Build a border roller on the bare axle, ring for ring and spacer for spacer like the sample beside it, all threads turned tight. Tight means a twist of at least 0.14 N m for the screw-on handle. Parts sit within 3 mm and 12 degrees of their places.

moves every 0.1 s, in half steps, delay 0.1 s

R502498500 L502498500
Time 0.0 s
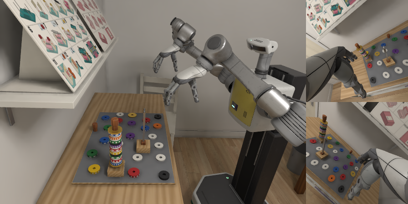C526 R525584537500600500402500479104t509490633i525612635m507613635r489613631e558561624 L533582435500600500598500521104t509510633i525388635m506387635r489387631e611572380

R502494500 L502494500
R502486500e498490498 L502486502e496490502
R504474502e498476500 L504474502e496476500
R504460502e498462500 L504460502e498462500
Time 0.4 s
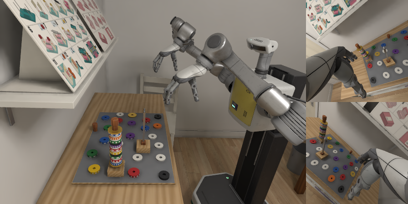C526 R525581537500600500402500479104t509490633i525612635m507613635r489613631e558558624 L533579435500600500598500521104t509510633i525388635m506387635r489387631e611569380

R504450500e498456498 L504450500e496456502
R502442500e498454494 L502442500e494454504
R502448500e496458496 L502446500e494456504
R502454500e496460498 L502454502e496458502
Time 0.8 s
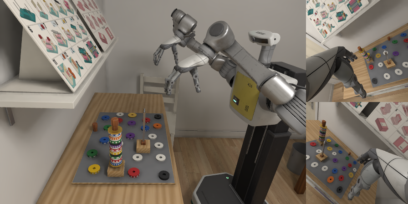C526 R525570537500600500402500479104t509490633i525612635m507613635r489613631e558548624 L533568435500600500598500521104t509510633i525388635m506387635r489387631e611559381

R502458502e498460498 L502456502e496460500
R502456502e498458498 L504456500e496460502
R504454500e498458498 L504454500e496460502
R504458500e498460498 L504458500e498460500
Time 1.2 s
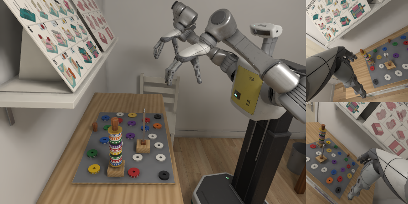C526 R525561537500600500402500479104t509490633i525612635m507613635r489613631e558539624 L533559435500600500598500521104t509510633i525388635m506387635r489387631e611551380

R504460500e496462498 L502458502e496460502
R502456502e496460498 L502456502e496460502
R502456502e498460498 L502456502e496460502
R502458500e498462498 L504458500e496462502
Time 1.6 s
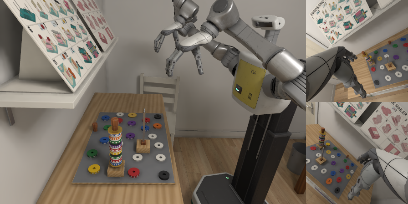C526 R525552537500600500402500479104t509490633i525612635m507613635r489613631e558530624 L533551435500600500598500521104t509510633i525388635m506387635r489387631e611542380

R504460500e496464498 L504460500e496464502
R504458500e496462498 L502458500e496462502
R502462500e498462500 L502462500e496462500
R502470502e498464502 L502470502e498466498
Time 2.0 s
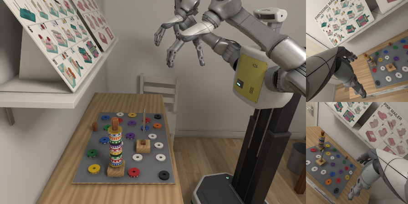C526 R525544536500600500402500479104t509490633i525612635m507613635r489613631e558522624 L533543435500600500598500521104t509510633i525388635m506387635r489387631e611533380

R502484502 L504482502
hold
hold
hold
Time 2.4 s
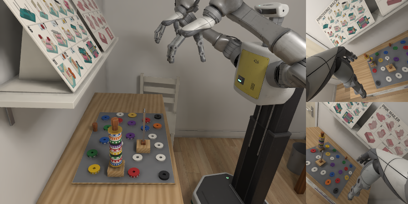C526 R525543537500600500402500479104t509490633i525612635m507613635r489613631e558519624 L533541435500600500598500521104t509510633i525388635m506387635r489387631e611531380

R504496500 L502498500
hold
Li499500500m500502500
Li497500500m499521498r499511501
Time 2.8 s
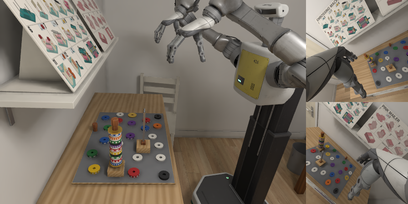C526 R525542537500600500402500479104t509490633i525612635m507613635r489613631e558519624 L533541435500600500598500521104t509510633i525388635m506388635r489387631e611531380

Li494500500m498547484r499545493
Li493500500m500558458r500563468
Lm501542454r501554444
Li497500500m502518467r502525450
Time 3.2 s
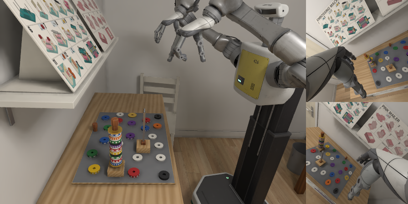C526 R525542537500600500402500479104t509490633i525612635m507613635r489613631e558519624 L533541435500600500598500521075t509510633i517388635m506449598r488452600e611531380

hold
Lm500501493
Lm500500495r500500497
Ri499500500m500498500
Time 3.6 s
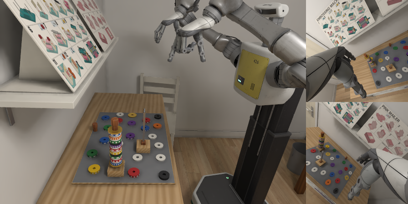C526 R525542537500600500402500479104t509490633i525612635m507613635r489613631e558519624 L533541435500600500598500521073t509510633i516388634m506453582r489457573e611531380

Ri497500500m499479498r500489501
Ri494500500m498453484r499455493
Ri493500500m500442458r499437468
Rm501458454r500446443
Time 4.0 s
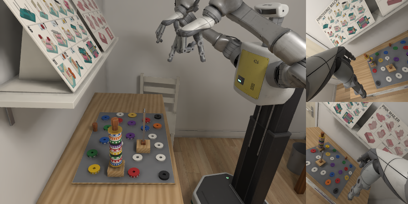C526 R525542537500600500402500479082t509490633i519612635m505565618r488568623e558519624 L533541435500600500598500521074t509510633i516388634m507453581r489457571e611531380

Rm502482467r501475449
Rr501495476
Rm500499493r501499493
Rm500500495r501501497
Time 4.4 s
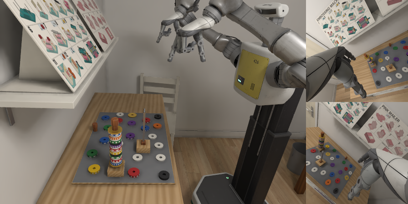C526 R525542537500600500402500479073t509490633i517610635m507547584r489543574e558519624 L533541435500600500598500521074t509510633i516388634m507453581r489457571e611531380

hold
hold
R506502496496500498500
R513506489488498493500
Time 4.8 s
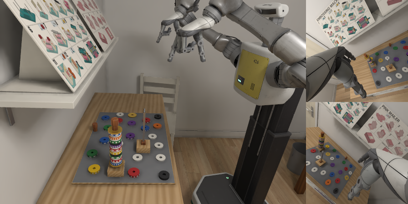C526 R525543536501600499402501479073t509490633i517610635m507547581r490544571e558520624 L533541435500600500598500521074t509510633i516388634m507453581r489457571e611531380

R521512479481496487500
R530514472473496478500
R540514464466496472500e493530510
R549510457458498463500e497534518
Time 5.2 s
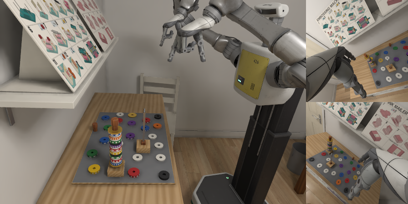C526 R531545530515597482404510475073t509490633i517610635m507547581r490544571e557524626 L533541435500600500598500521074t509510633i516388634m507453581r489457571e611531380

R557500454451500457500e497544522
R561484452443502448500e496554524
R563466456436506438500e500560528
R557446462431512425500e504566532
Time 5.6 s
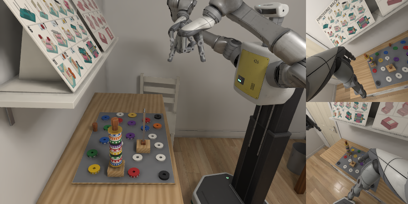C526 R545542518545573448411533469073t509490633i517610635m507547581r490544571e557534631 L533541435500600500598500521074t509510633i516388634m507453581r489457571e611531380

R542424473427518415500e508570535
R519402489426522407500e514572539
R489386511424528397500e520572539
R454382533423532387500e526572540
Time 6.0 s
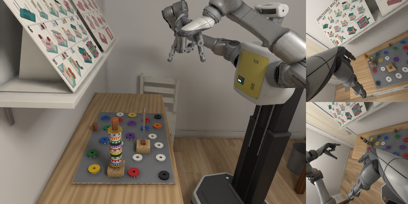C526 R549520514559501419437564455073t509490633i517610635m507547581r490544571e560546639 L533541435500600500598500521074t509510633i516388634m507453581r489457571e611531380

R414390559424536377500e531576544
R381410583426536369500e536568540
R358440595431534363500e536556538
R358474591439532360500e532536530
